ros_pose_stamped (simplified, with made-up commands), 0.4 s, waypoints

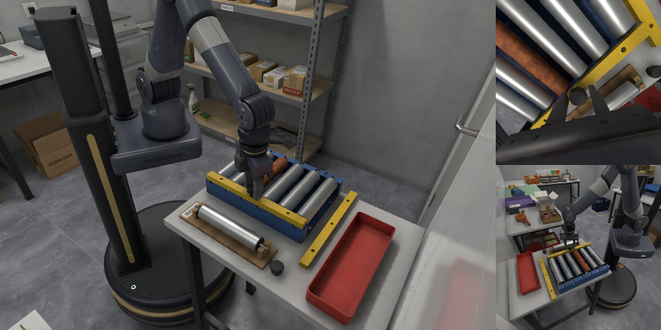R 207 -424 874, 1 -1 -100, 5 -100 1, 41. Base. Camera -48 -989 1430, 31 73 -61, 93 -38 1
pose: {position: {x: 0.2067, y: -0.4237, z: 0.8736}, orientation: {x: 1.000, y: 0.026, z: 0.003, w: 0.003}}
gripper: {position: 0.0410}
base: {forward: 0.0000, left: 0.0000, turn_left: 0.000}

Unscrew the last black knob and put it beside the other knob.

pose: {position: {x: 0.2067, y: -0.4236, z: 0.8734}, orientation: {x: 0.912, y: -0.411, z: 0.003, w: 0.003}}
base: {forward: -0.0001, left: 0.0001, turn_left: 0.000}
